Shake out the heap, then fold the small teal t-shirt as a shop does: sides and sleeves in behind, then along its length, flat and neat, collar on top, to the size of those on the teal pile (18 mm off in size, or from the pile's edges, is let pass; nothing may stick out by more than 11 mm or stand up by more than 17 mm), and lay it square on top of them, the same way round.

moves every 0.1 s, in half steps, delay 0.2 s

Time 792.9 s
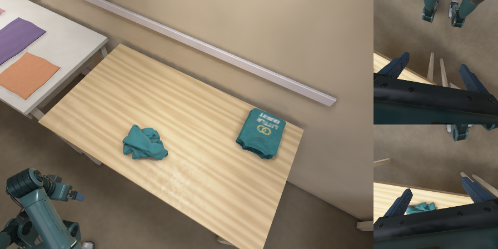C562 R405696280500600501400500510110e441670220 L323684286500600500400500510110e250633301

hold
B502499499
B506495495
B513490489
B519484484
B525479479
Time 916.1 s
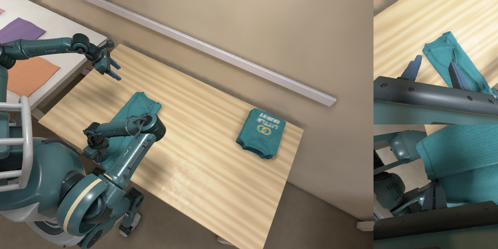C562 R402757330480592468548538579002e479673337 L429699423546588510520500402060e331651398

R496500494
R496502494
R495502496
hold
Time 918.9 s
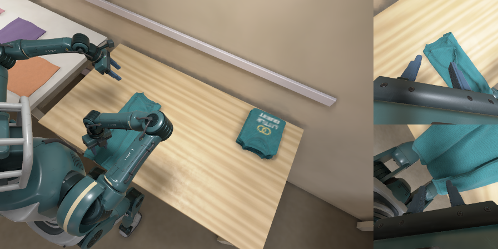C562 R411735338483596479573527563044e487653329 L429699423546588510520500402060e331651398

R534460525505536493500
R534460523505536493500
R534460523505536493500
R534462525504536495500
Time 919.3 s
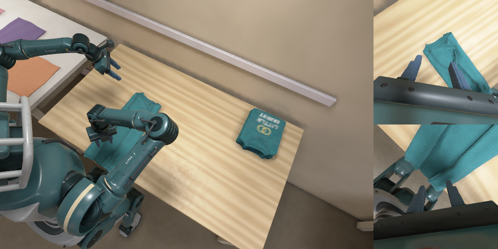C562 R419726343483598487589521542044e492646322 L429699423546588510520500402060e331651398

R533460527503536497500
R534460525503536497500
R534460523505536498500
R534460525505536498500
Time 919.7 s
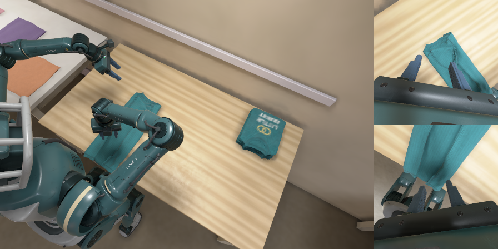C562 R426718349483598493597517517044e496640315 L429699423546588510520500402060e331651398

R532462524505534498500
R532462524504534499500e505474468
R534460525504536499500e505476468
R534460525504536499500e506482470
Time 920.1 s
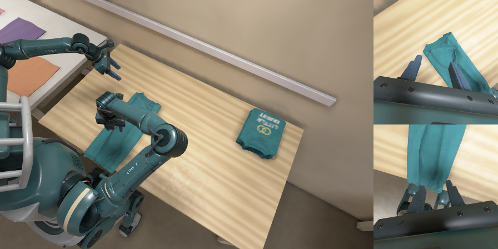C562 R433710354484599501598516491044e498635308 L429699423546588510520500402060e331651398

R532460522504534501500e507484473
R521476514504522501500
R508492507
hold
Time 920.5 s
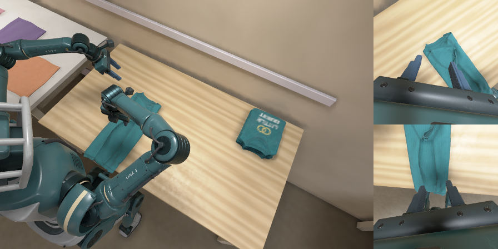C562 R439702358484598508594517469044e499632302 L429698423546588510520500402060e331651398

R500500500
hold
R500508500e500508500 L500508500e501504498
R500522500e499524502 L500524500e501520498
